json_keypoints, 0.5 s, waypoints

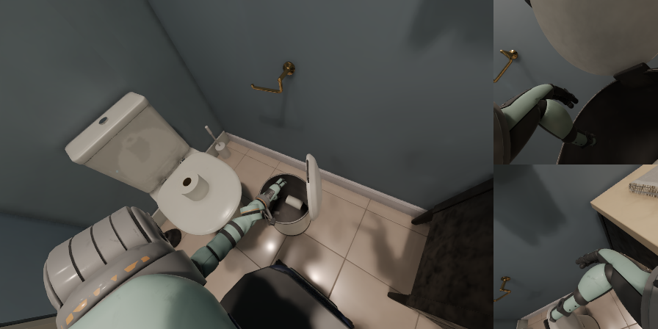R 533 -98 858, 21 92 -34, 83 -35 -44, 81, tips 13 -10 103, 18 89 104, 3 90 105. L 475 292 381, 50 1 -87, -87 -1 -50, 63, tips 13 -2 105, 18 -77 105, 4 -77 105. Camera 278 58 1100, 25 53 -81, 61 -74 -30
{"right": {"points": [507.8, -207.5, 899.3, 491.8, -79.8, 880.5, 574.8, -115.5, 836.3], "thumb": [12.6, -10.3, 103.3], "index": [17.8, 89.0, 104.3], "middle": [3.4, 89.6, 105.3]}, "left": {"points": [415.5, 290.6, 484.7, 439.2, 291.6, 360.0, 510.9, 292.5, 401.1], "thumb": [12.9, -1.7, 104.7], "index": [17.8, -76.9, 105.5], "middle": [3.5, -76.9, 105.3]}}

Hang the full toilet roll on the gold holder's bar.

{"right": {"points": [507.6, -207.3, 899.5, 491.7, -79.5, 880.6, 574.7, -115.3, 836.4]}, "left": {"points": [366.5, 356.3, 590.2, 399.3, 348.6, 469.1, 458.1, 376.4, 506.4], "thumb": [12.0, -5.2, 104.8], "index": [17.8, -72.9, 105.5], "middle": [3.5, -73.6, 105.3]}}
